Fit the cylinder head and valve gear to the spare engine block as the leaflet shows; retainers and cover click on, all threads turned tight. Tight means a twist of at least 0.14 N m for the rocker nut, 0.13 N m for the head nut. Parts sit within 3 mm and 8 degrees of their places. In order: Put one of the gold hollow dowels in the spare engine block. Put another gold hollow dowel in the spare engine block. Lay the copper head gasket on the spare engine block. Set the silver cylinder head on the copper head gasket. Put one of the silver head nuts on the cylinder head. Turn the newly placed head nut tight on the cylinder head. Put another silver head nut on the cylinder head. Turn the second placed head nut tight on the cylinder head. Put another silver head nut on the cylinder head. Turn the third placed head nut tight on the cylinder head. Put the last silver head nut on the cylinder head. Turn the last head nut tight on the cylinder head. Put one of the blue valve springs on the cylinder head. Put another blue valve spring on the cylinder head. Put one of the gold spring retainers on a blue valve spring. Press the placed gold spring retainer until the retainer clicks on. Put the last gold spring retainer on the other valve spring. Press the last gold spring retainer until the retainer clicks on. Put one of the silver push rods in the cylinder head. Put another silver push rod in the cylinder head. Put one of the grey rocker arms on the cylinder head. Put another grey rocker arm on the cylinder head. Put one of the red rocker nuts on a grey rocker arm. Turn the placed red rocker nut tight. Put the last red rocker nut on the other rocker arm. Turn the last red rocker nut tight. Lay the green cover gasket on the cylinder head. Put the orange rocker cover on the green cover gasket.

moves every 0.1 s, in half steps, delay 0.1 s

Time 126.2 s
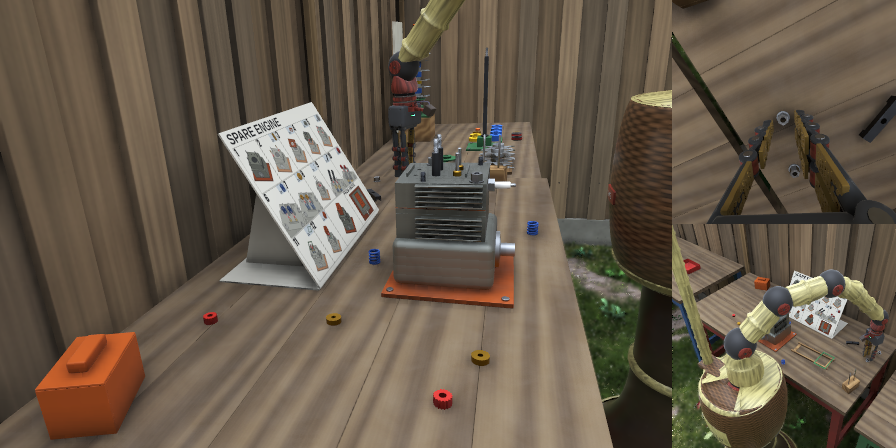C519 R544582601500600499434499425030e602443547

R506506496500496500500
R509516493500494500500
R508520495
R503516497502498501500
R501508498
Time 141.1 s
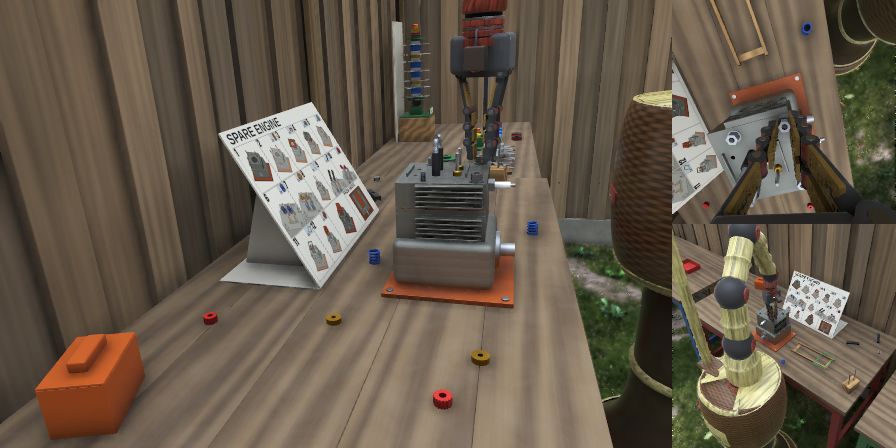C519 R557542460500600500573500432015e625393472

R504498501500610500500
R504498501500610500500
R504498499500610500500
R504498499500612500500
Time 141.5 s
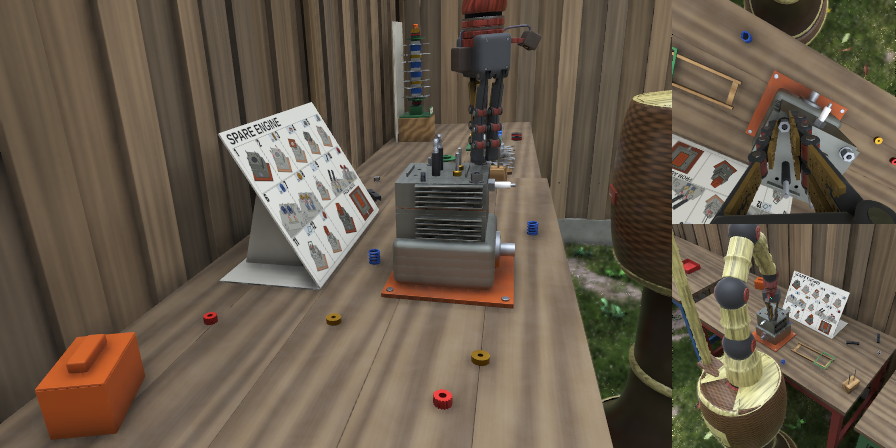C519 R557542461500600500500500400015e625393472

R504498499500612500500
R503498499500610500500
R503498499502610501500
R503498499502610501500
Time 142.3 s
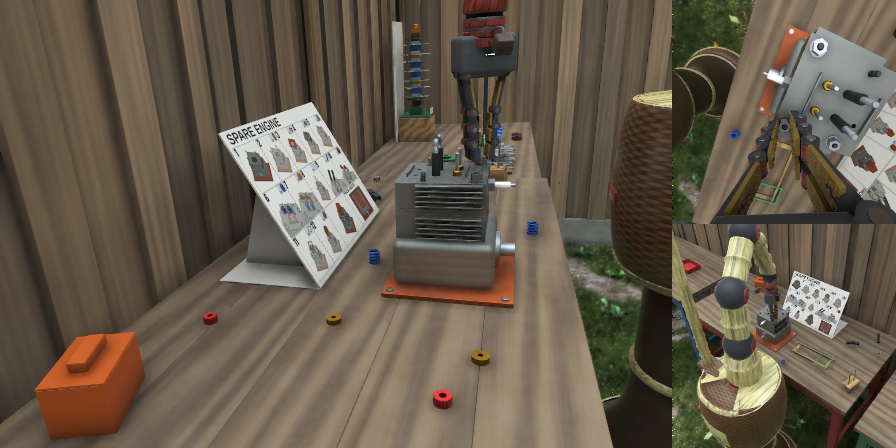C519 R558542460500600500400500508015e625393471

R502498501500610500500
R502498501500610500500
R502498501499610502500
R502498501499602502510
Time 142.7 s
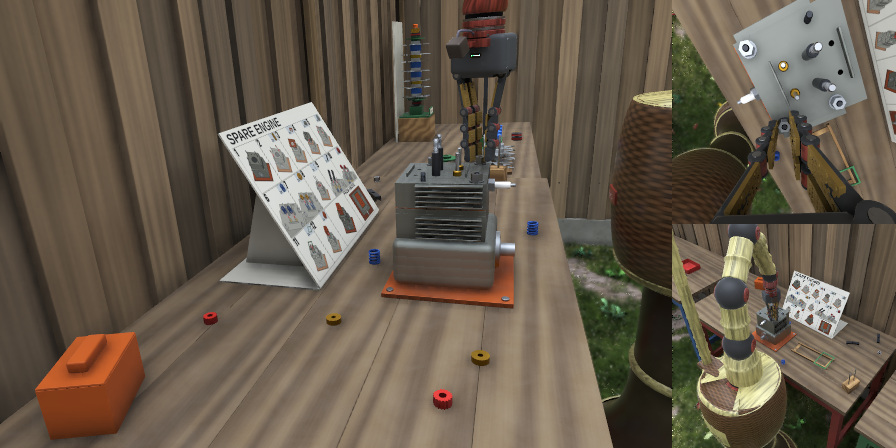C519 R558542460500600500438500578015e625393472

R502498501500564500506
R502498501500524500500
hold
hold
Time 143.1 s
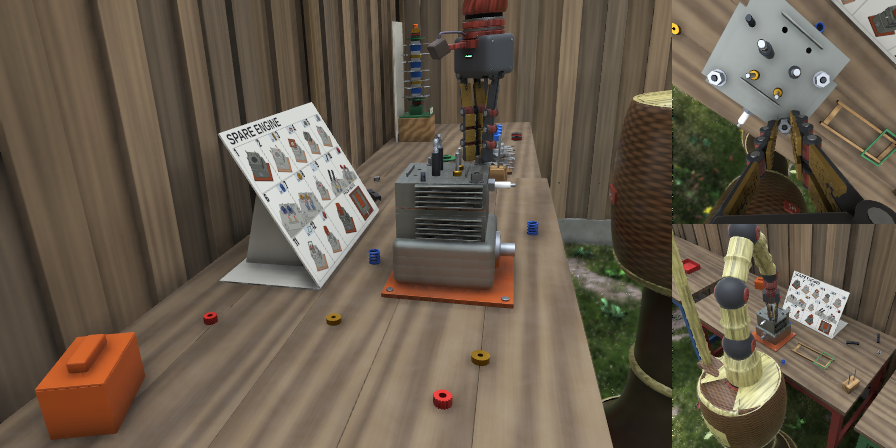C519 R558542460500600500463500593021e625393472

hold
hold
hold
hold
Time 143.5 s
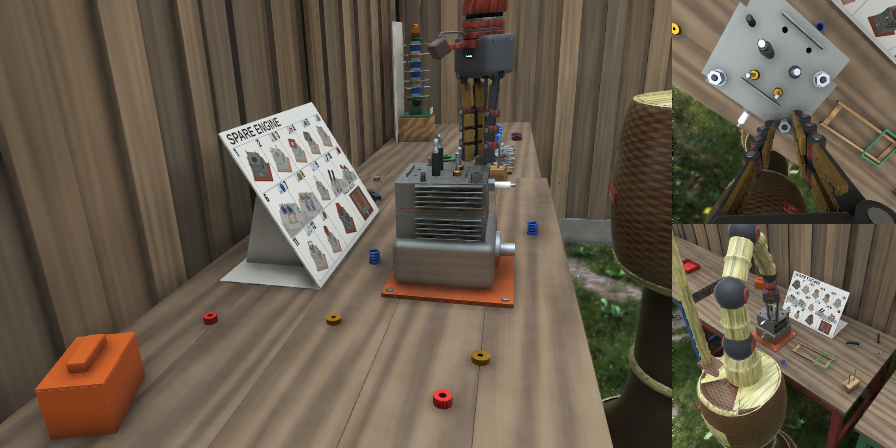C519 R558542460500600500463500593024e625393472

hold
R502496501500492500500
R502496501500454500500
R504496501500414500500
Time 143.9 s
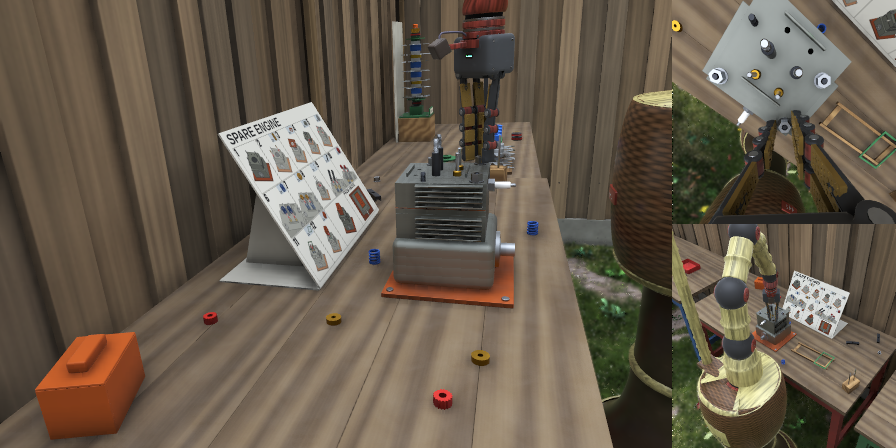C519 R557542460500600500457500590021e625393472

R504496501500394500500
R504496501500390500500
R501496503500390500500
R501496503498390499500
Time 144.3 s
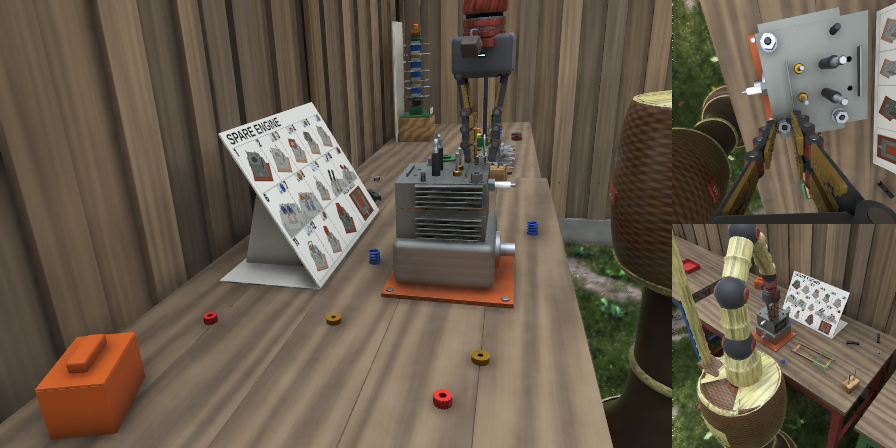C519 R558542460500600500406500534021e625393471

R504498501498390499500
R504498501500390500500
R504496501500390500500
R502496501500390500500
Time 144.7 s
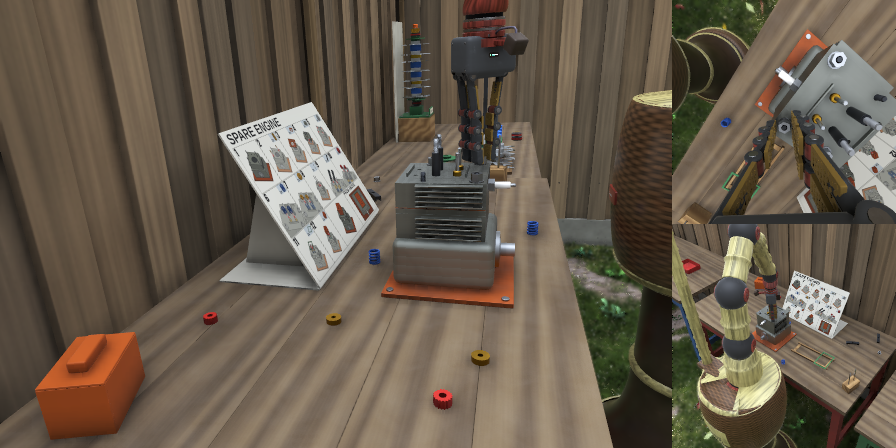C519 R558542460500600500416500445021e625393471

R501496503498390499500
R503496503498390499500
R501496503500390500500
R502496501500390500500
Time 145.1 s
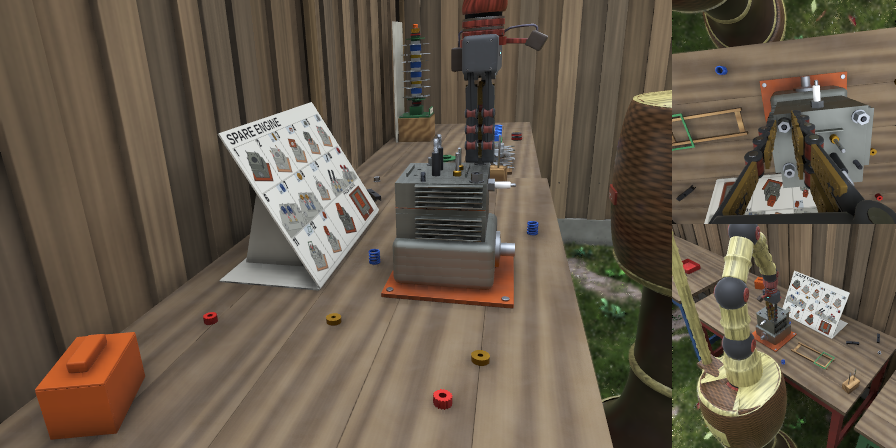C519 R558542461500600500473500404021e625393472

R502496501500390500500
R502498501498390499500
R504498501498390499500
R503496503499390502500
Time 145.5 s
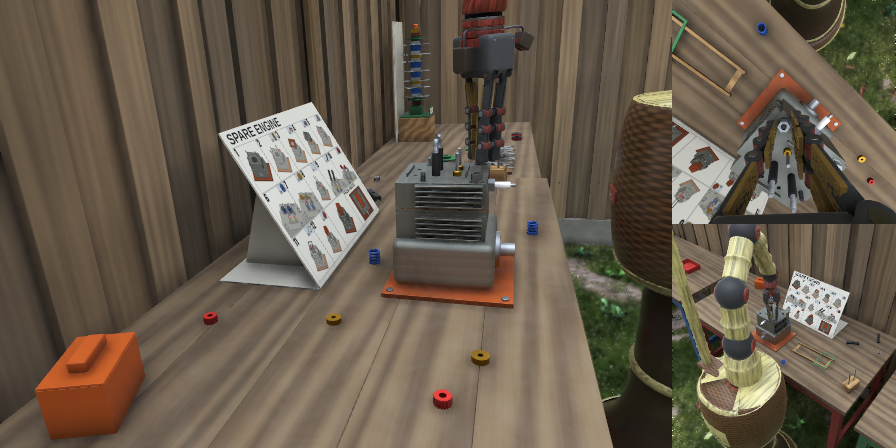C519 R558542460501600500552500415021e624393472

R502496501499390502500
R502496501500390500500
R502496501500390500500
R502496501500390500500
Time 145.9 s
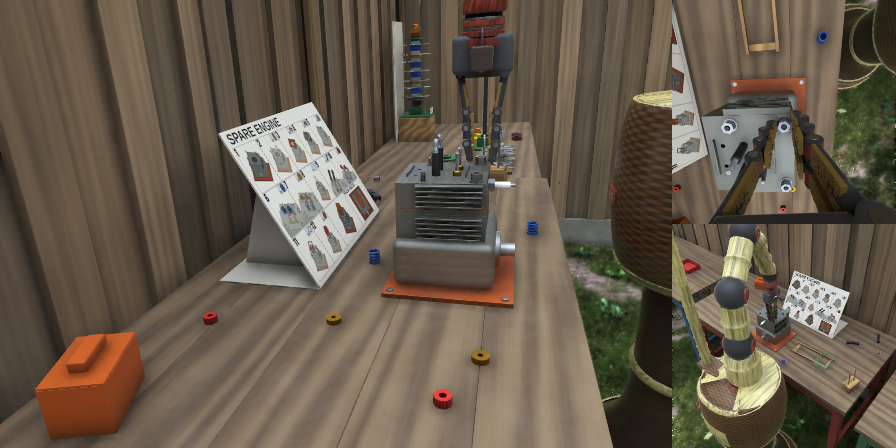C519 R557542460500600500598500480021e625393472

R504496501500390500500
R502498501500390500500
R502496501500390500500
R502496501498390499500
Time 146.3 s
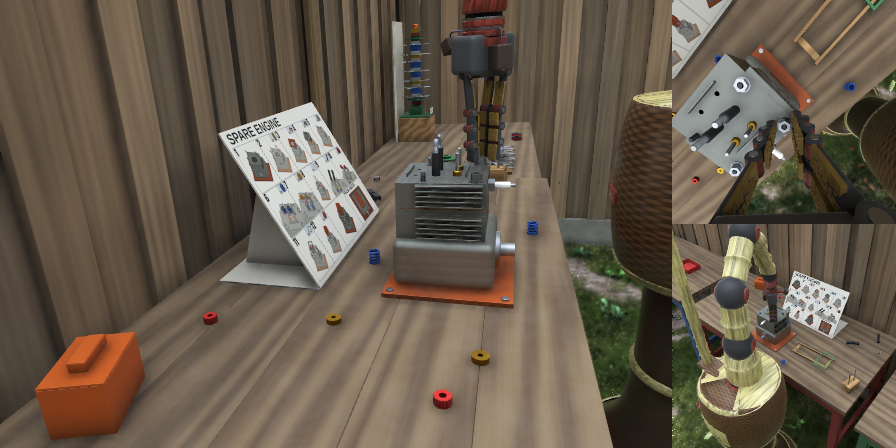C519 R557542460500600500581500558021e625393472

R504496501498390499500
R504498501500398500487
R502496501499436502500
R502496501499476502500
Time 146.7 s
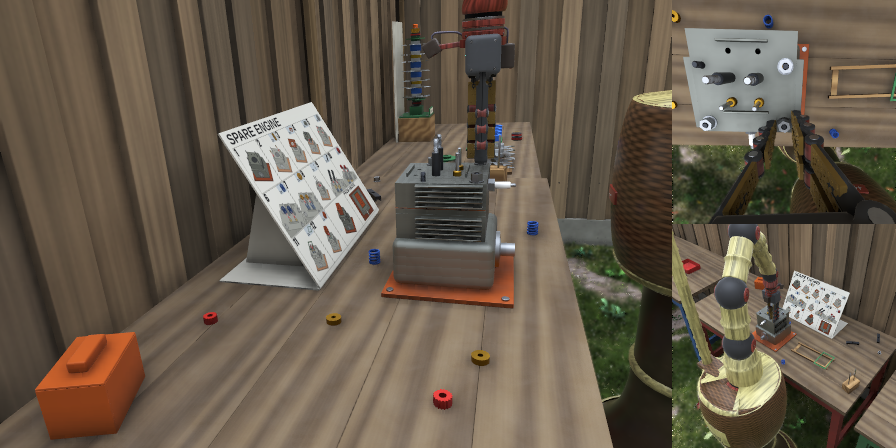C519 R557542460500600500519500598021e625393471

hold
hold
hold
hold
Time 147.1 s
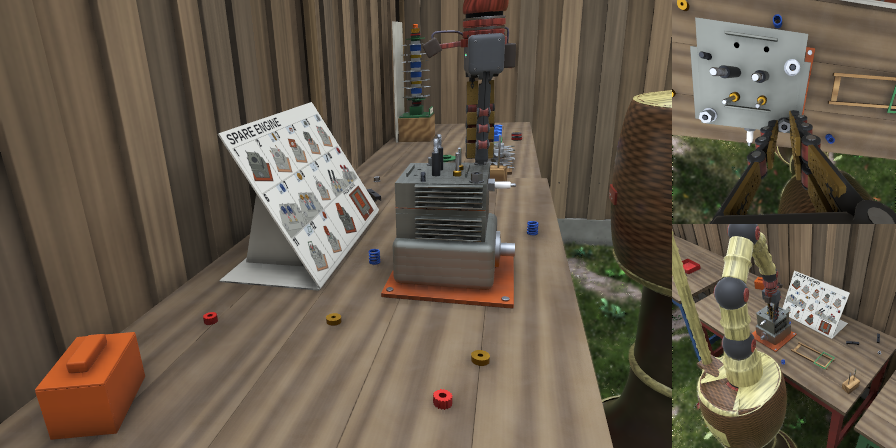C519 R557542460500600500514500599016e625393472

hold
hold
hold
hold
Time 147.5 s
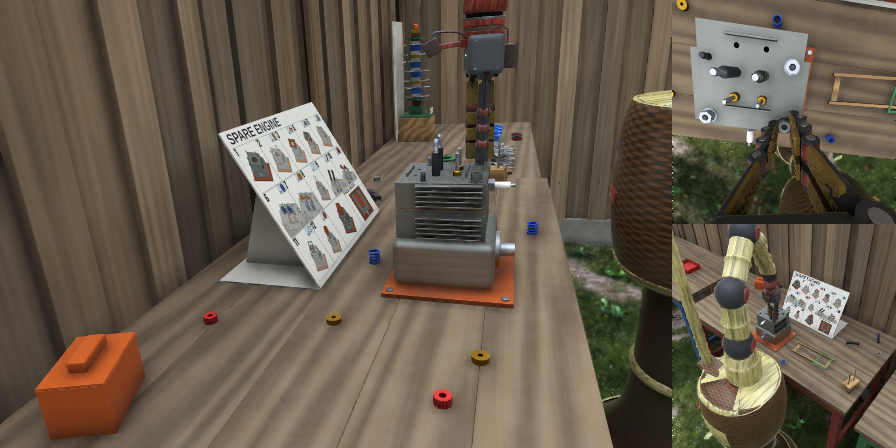C519 R557542460500600500514500599015e625393472

hold
R504496501500546500500
R504496501500592500500
R504496501500608500500
R504496501500610500500
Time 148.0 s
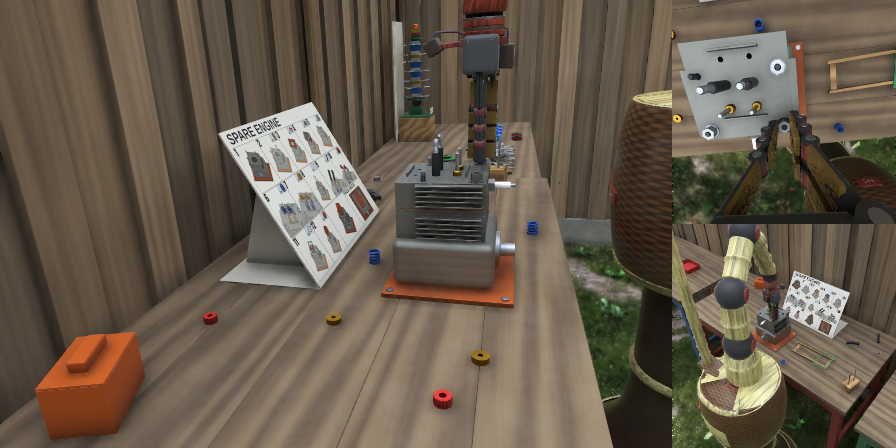C519 R557542460500600500554500584015e625393472

R504496501500610500500
R504496501500610500500
R504496501500610500500
R504496501500610500500
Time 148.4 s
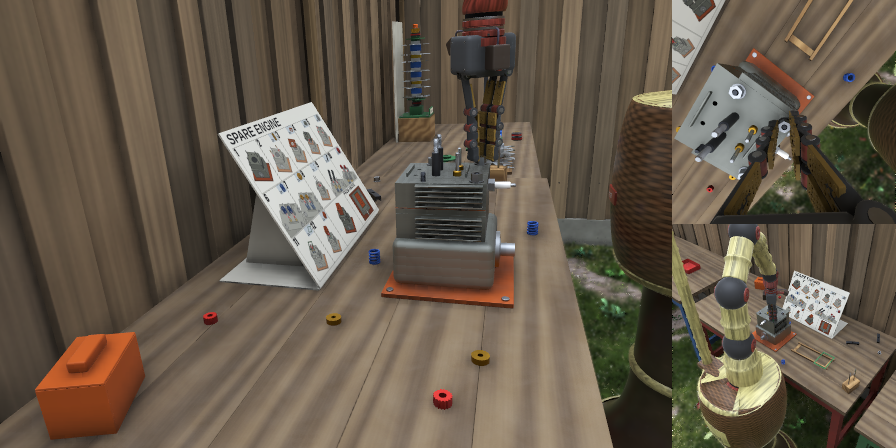C519 R557542460500600500596500527015e625393472

R504496501500610500500
R504496501500610500500
R504496501500610500500
R503496499500610500500
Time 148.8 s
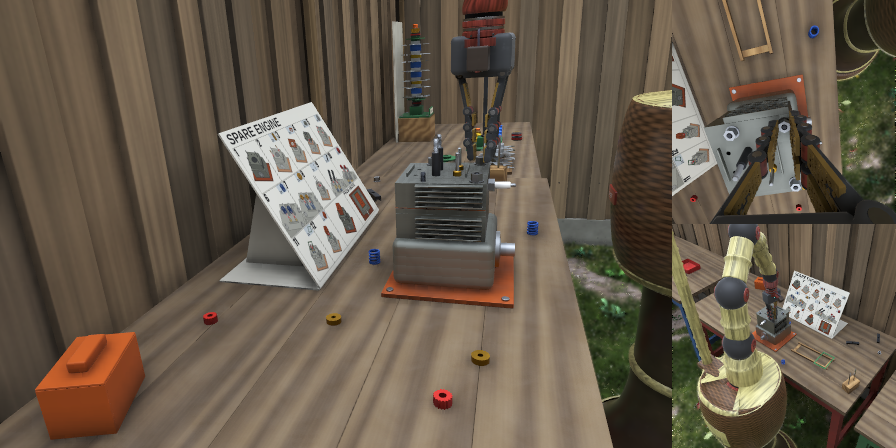C519 R557542461500600500586500448015e625393472

R503496499500610500500
R503496499500610500500
R502496501500610500500
R502496501500610500500
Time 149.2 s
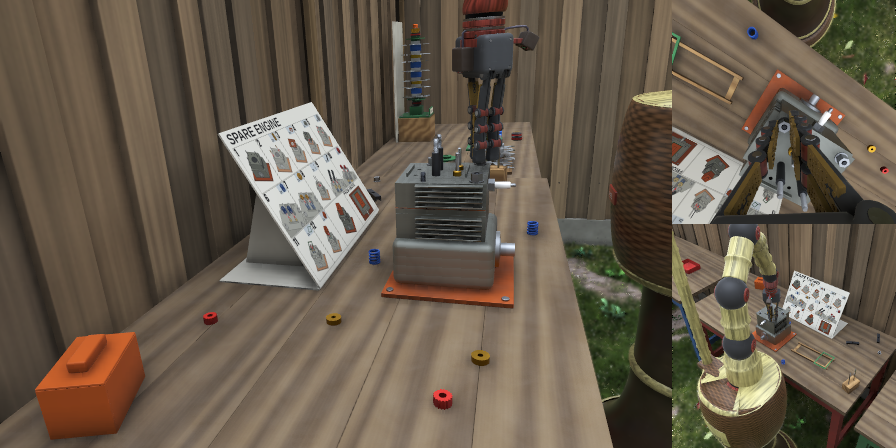C519 R558542461500600500510500401015e625393472

R502496501500612500500
R502496501500610500500
R502496501502610501500
R502496501502610501500
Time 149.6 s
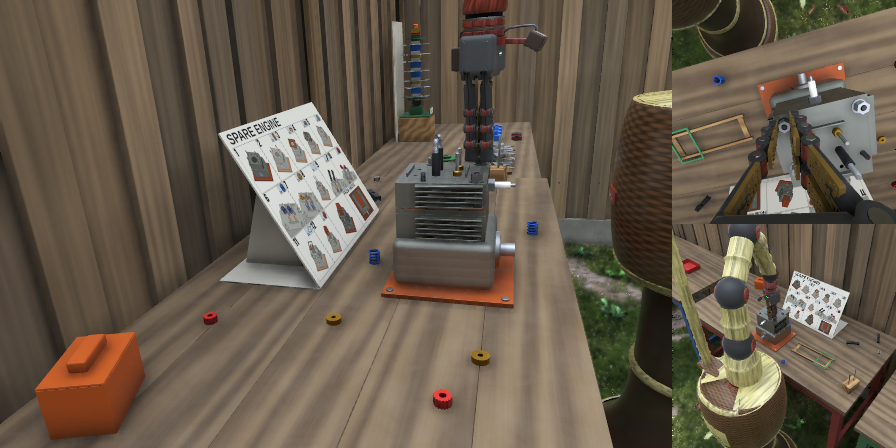C519 R558542460500600500442500419015e625393472

R502496501500610500500
R502496501499610502500
R502496501500610500500
R502496501500610500500
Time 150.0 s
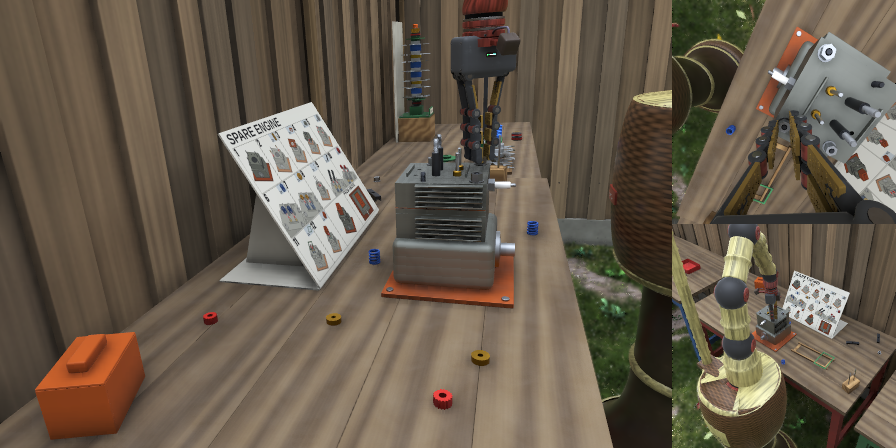C519 R558542460500600500400500497015e624393472

R502496501502610501500
R502496501502610501500
R502496501501610503500
R502496501501604503510
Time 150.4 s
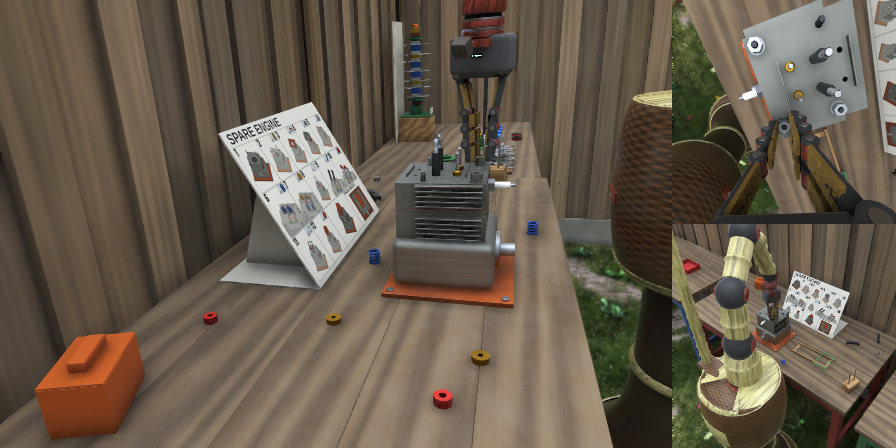C519 R557542460501600500423500564015e624393472

R502496501500566500506
R504496501500524500500
hold
hold
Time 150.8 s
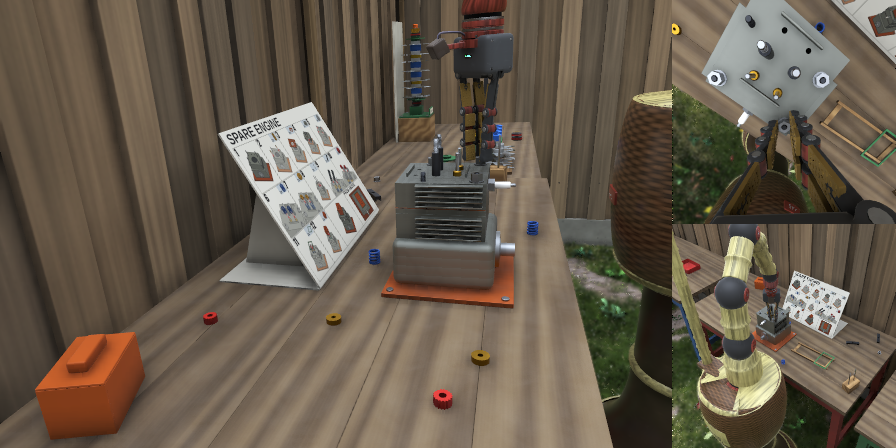C519 R557542460500600500464500593019e624393472

hold
R501498503500492500500
R501498503500456500500
R502496501500418500500
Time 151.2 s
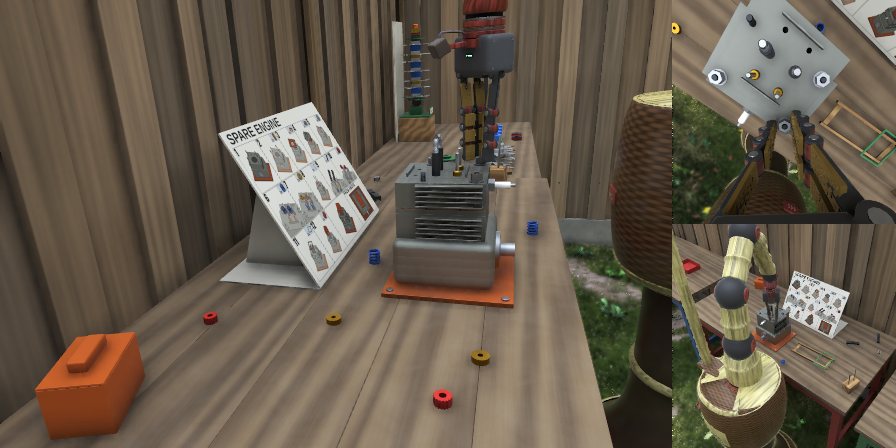C519 R558542460500600500461500592021e625393472

R504496499500398500500
R504496501500394500500
R504496501498394499500
R501496503498396499500
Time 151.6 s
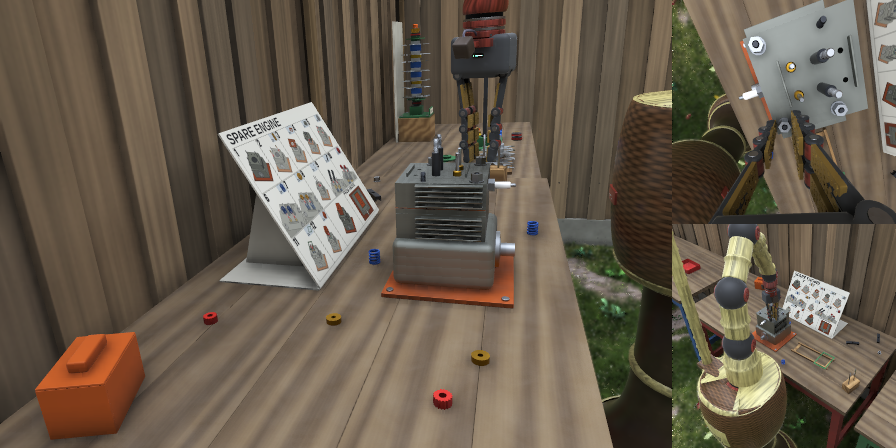C519 R558542460500600501411500546021e625393471

R501498503500396500500
R504498501499396502500
R504496501498394499500
R504494501500394500500
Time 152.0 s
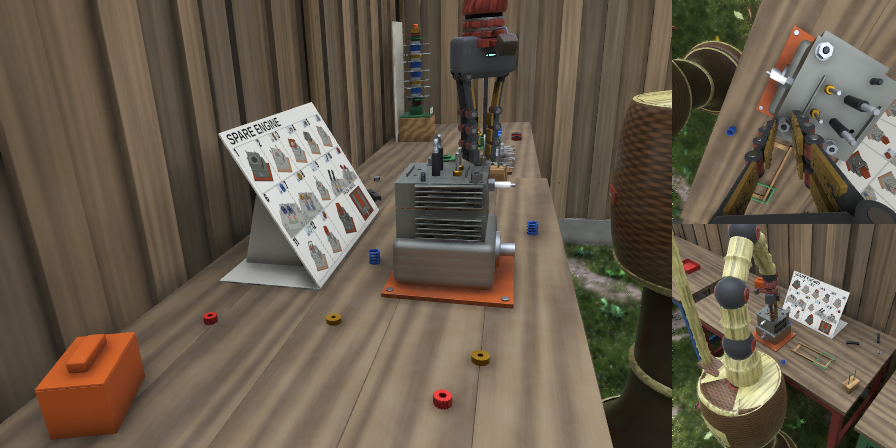C519 R558542460500600500404500471021e625393472

R502496501500396500500
R504498501500396500500
R501498503500394500500
R501496503498394499500
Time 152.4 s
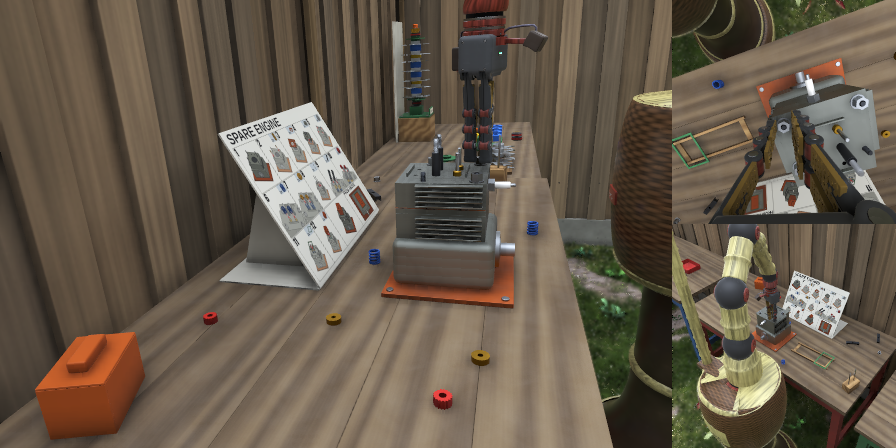C519 R558542460500600500453500412021e625393471

R501496503498396499500
R504496501500402500487
R504496501500438500500
R502496501500478500500
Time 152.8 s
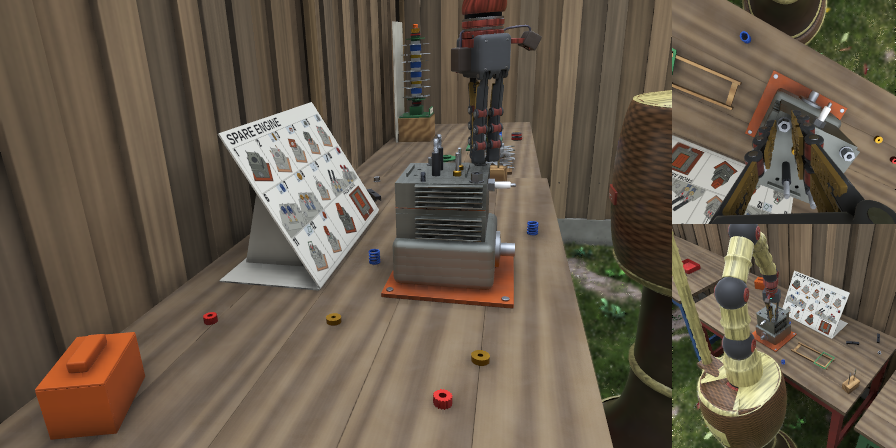C519 R558542461500600500528500404021e625393472

hold
hold
hold
hold
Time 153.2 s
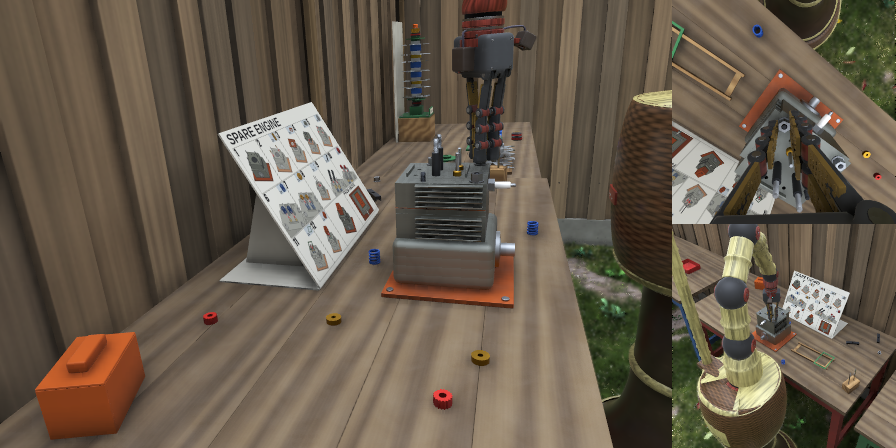C519 R557542461500600500537500407016e624393472

hold
hold
hold
R502496501499542502500
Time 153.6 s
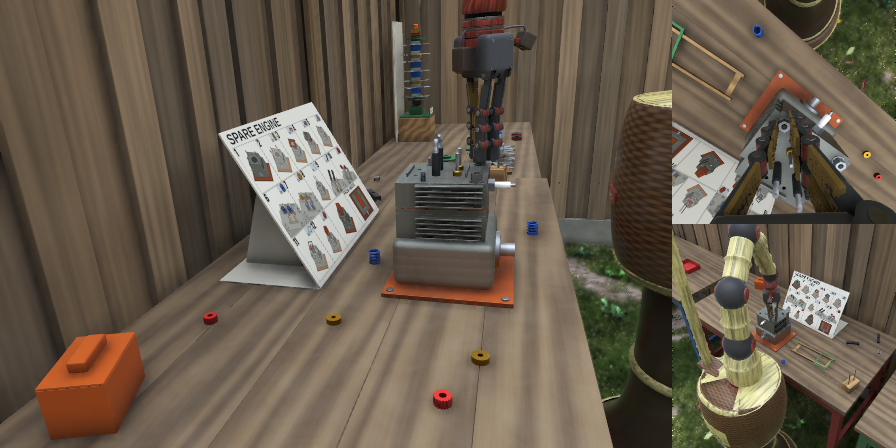C519 R558542461500600500537500407015e624393472

R502496501499586502500
R502496501500604500500
R502496501500604500500
R502496501500604500500
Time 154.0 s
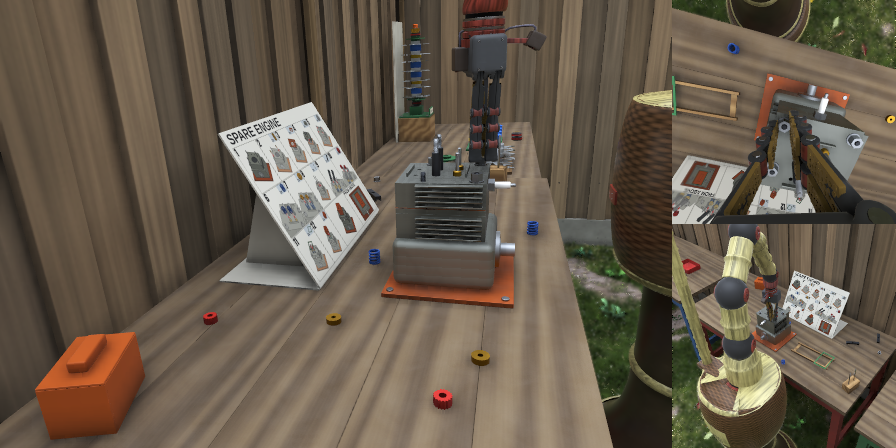C519 R558542461500600500487500401015e625393472

R502496501502604501500
R502496501502604501500
R502496501499604502500
R502496501499604502500
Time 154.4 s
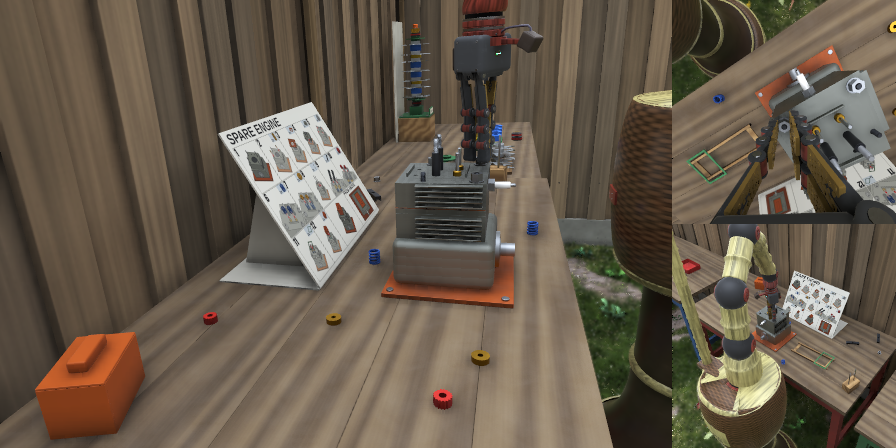C519 R558542460500600500422501438015e624393472

R502496501500604500500
R502496501502604501500
R502496501502604501500
R502496501499604502500
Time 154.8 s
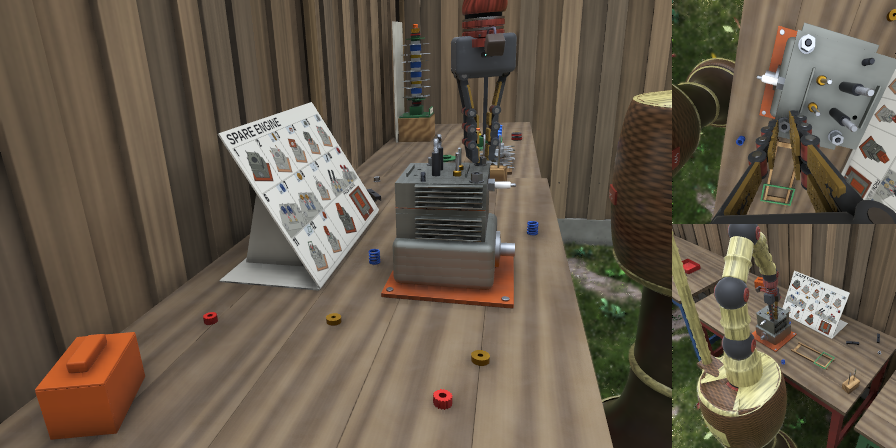C519 R558542460500600500401500511015e624393472

R502496501499604502500
R502496501502604501500
R504498501502598501500
R504498501499562502500
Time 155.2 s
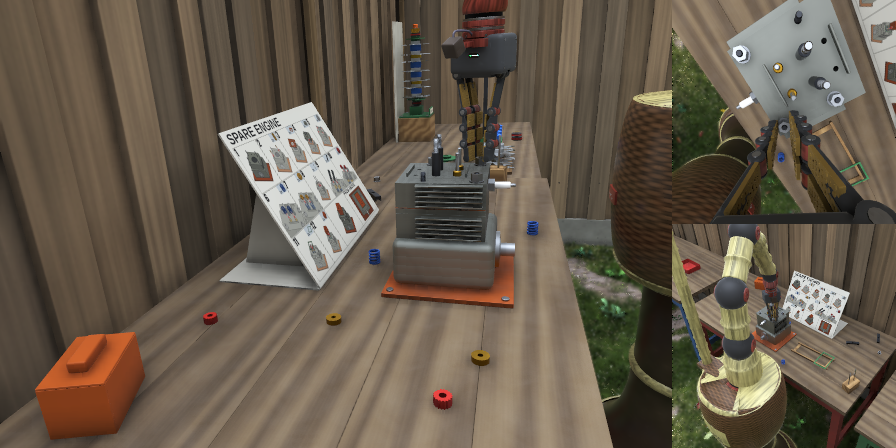C519 R557542460500600500436500577016e624393471

hold
R502496501500506500500
hold
R502496501500500500500
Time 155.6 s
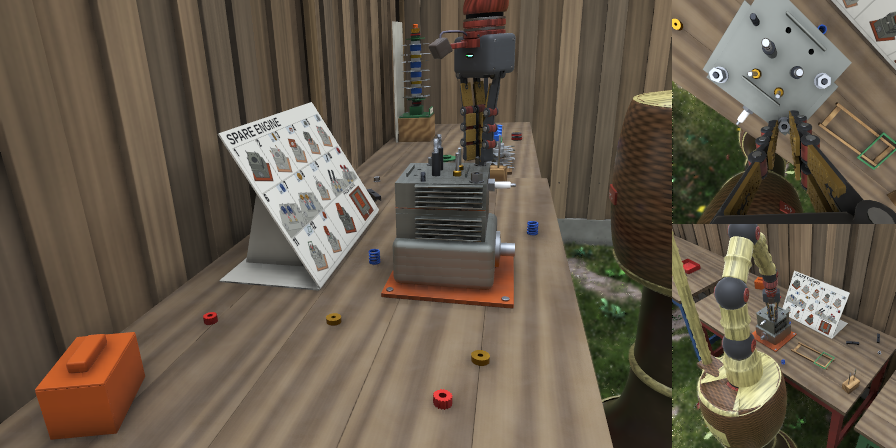C519 R558542460500600500460500592015e625393472

R502496501500498500510
R502496501500498500506
hold
hold
hold
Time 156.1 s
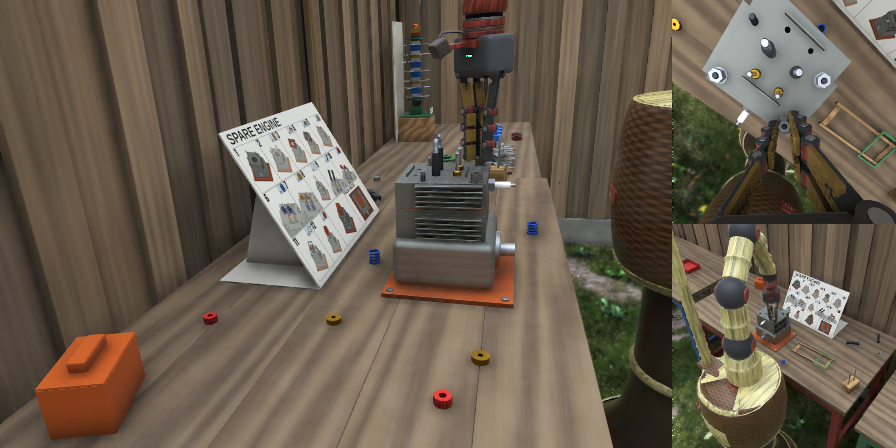C519 R558542460500600500460500592015e625393471

hold
hold
hold
hold
R504484501
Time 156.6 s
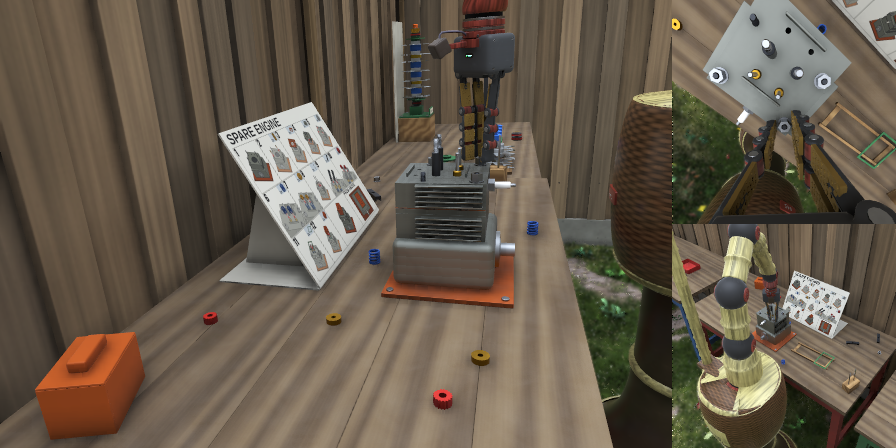C519 R557542460500600500460500592021e625393471

R503470503
R498450516500494500500
R495440537500486500509
R486458574500476500500
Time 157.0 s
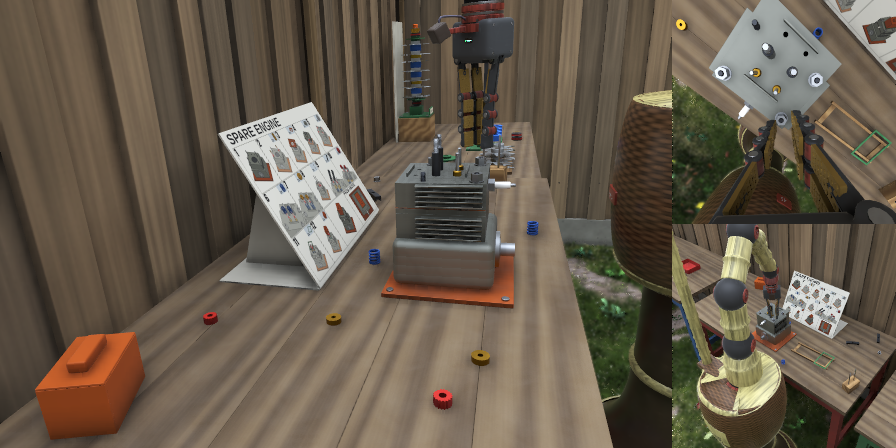C519 R557535462500600500457500590021e628390473

R481488606498468499500
R475510621498464499500
R472518624500464500500
R477522621502464501500
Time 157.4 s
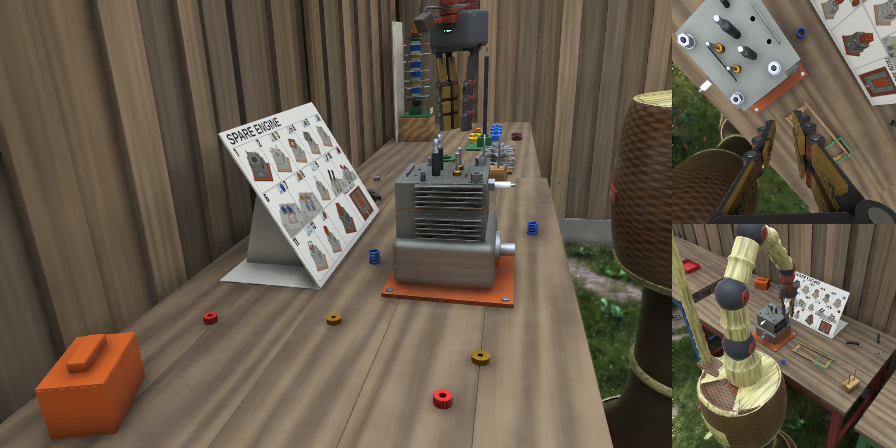C519 R552533485500600499437501578027e628390481

R478524620504464501500
R478526620504464501500
R477530621502464501500
R477530621502464501500
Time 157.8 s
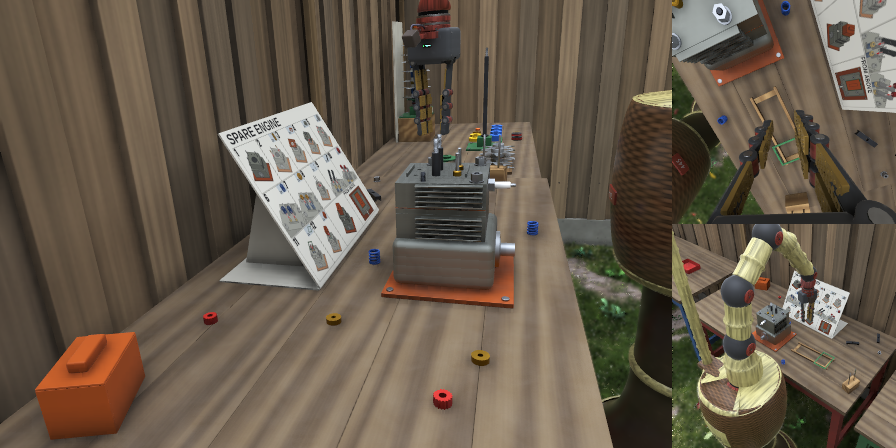C519 R546539510500600499419501558030e620395492

R475532621502464501500
R475530621502464501500
R475532621502464501500
R476532619503464503500
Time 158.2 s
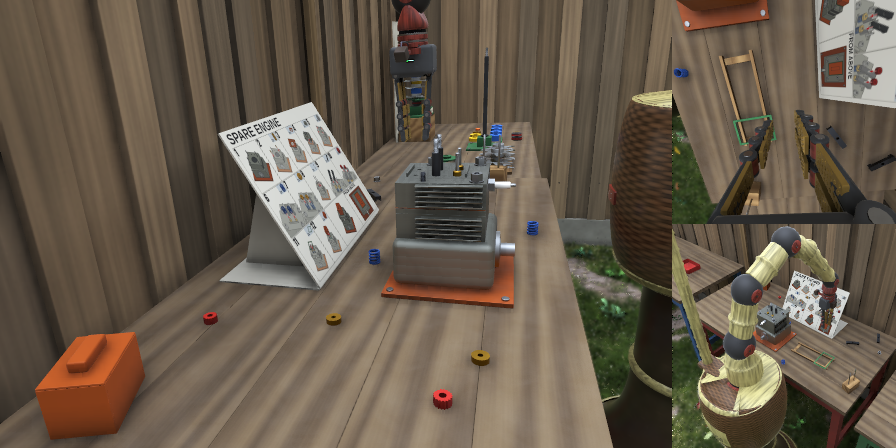C519 R540545536501600499406501535030e611403505

R476534617503464503500
R476534619502462501500
R476536619502462501500
R476538619502464501500
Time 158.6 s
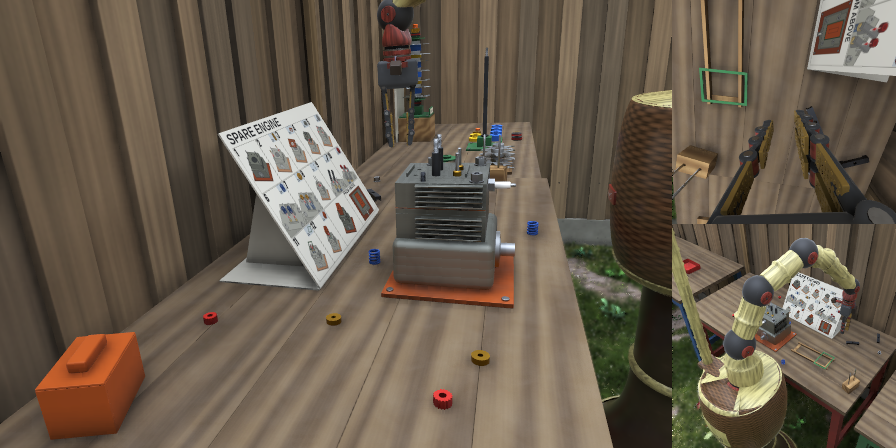C519 R534553562501600499400501508030e604414520

R476538617502464501500
R475540614503464503500
R476542613503464503500
R477546611502464501500
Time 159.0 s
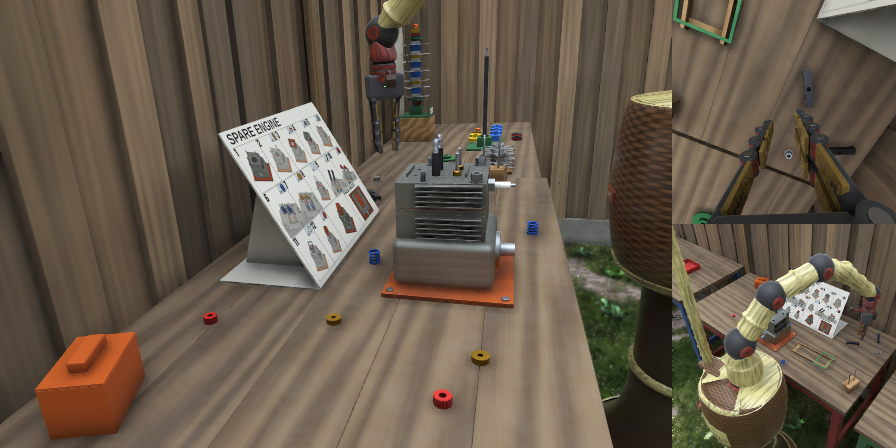C519 R529562587500600499402500481030e599430535

R475552608502464501500
R478558594503466503500
R483558577503470503500
R489550547504478501500
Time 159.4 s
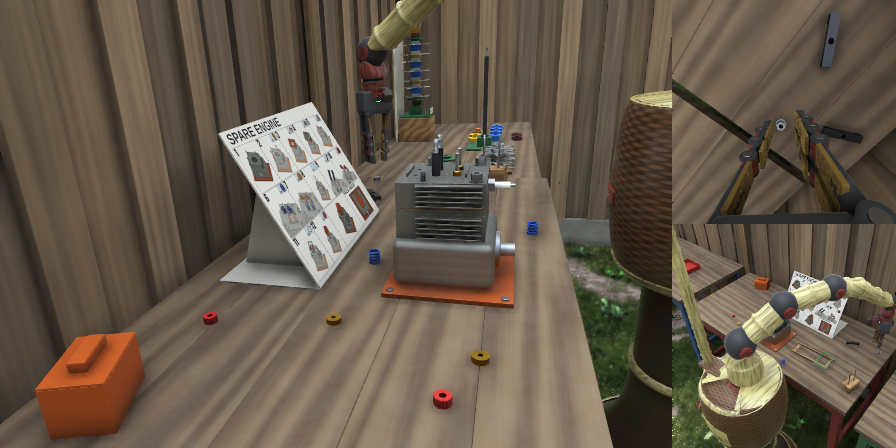C519 R524574610500600499410500457030e595451548

R494538521504486501500
R499524504
R501512498
R501504496
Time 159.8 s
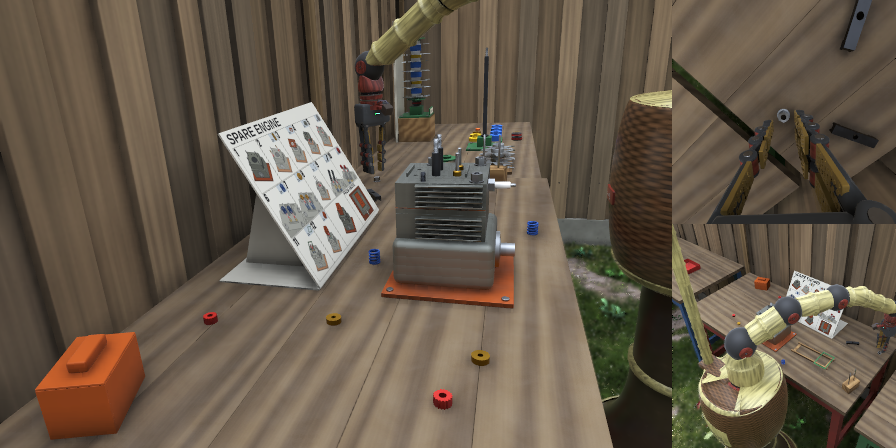C519 R523581615500600500414500449030e593464552

R501500496500500500500
hold
hold
hold
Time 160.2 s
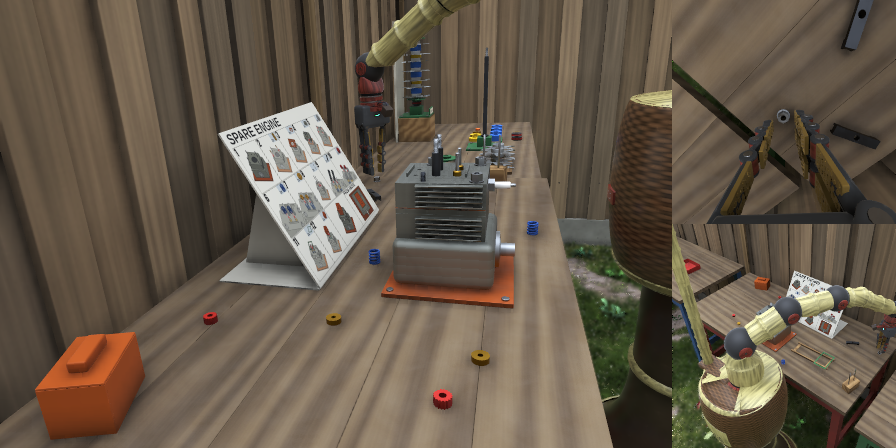C519 R522582615500600500414500449030e593465552

hold
R502496494
R503494492
R503494492
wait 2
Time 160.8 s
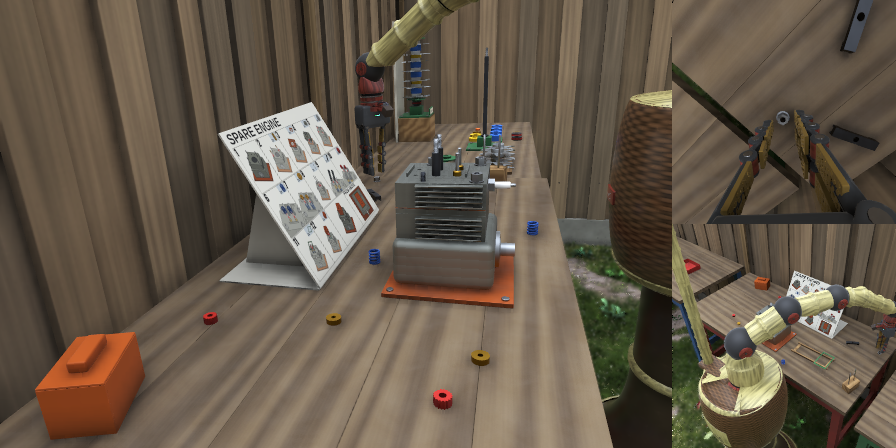C519 R523582614500600500414500449030e593464552

R501498498
R506506496
R509516493
R507520492
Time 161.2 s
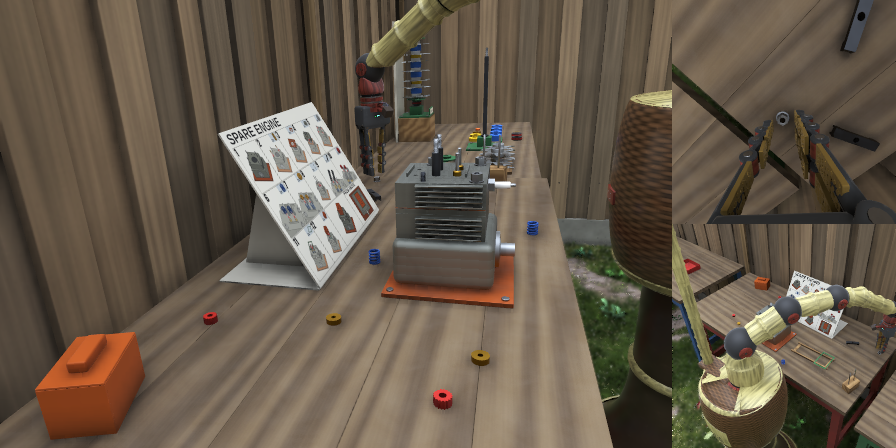C519 R523583614500600500414500449030e593465552

R504518495
hold
hold
R501494498
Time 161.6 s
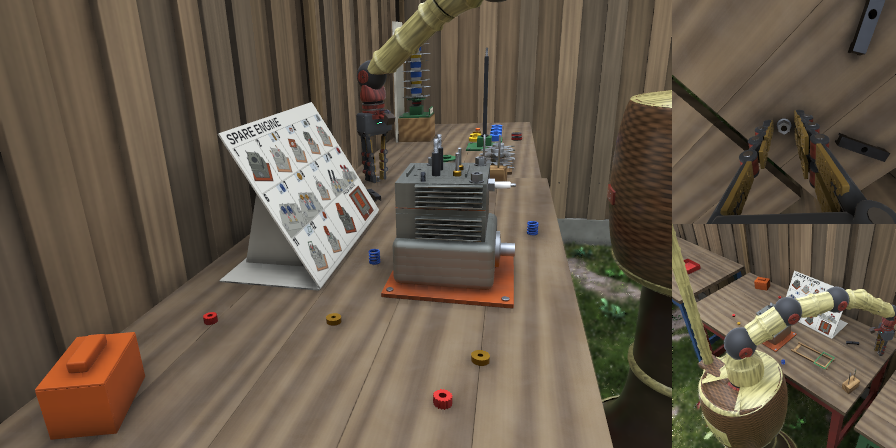C519 R524587613500600500414500449030e593467552

R501496496500500500478
hold
hold
hold
